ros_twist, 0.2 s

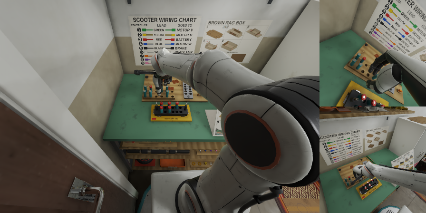R 602 126 125, 0 0 -100, 100 -6 0, 28, tips 21 42 177, 34 91 178, 9 91 178, -14 57 93, -30 55 85. Base. Camera 19 153 635, 66 -4 -75, -5 -100 0

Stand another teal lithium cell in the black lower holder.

twist: {linear: {x: 0.195, y: 0.106, z: -0.038}, angular: {x: -0.03, y: 0.03, z: 0.00}}
gripper: {position: 0.028}
thumb: {thumb_x: 0.000, thumb_y: 0.000, thumb_z: 0.000}
index: {index_x: 0.000, index_y: 0.000, index_z: 0.000}
middle: {middle_x: 0.000, middle_y: 0.000, middle_z: 0.000}
ring: {ring_x: 0.000, ring_y: 0.000, ring_z: 0.000}
little: {little_x: 0.000, little_y: 0.000, little_z: 0.000}
cmd_vel: {linear: {x: 0.000, y: 0.000}, angular: {z: 0.00}}
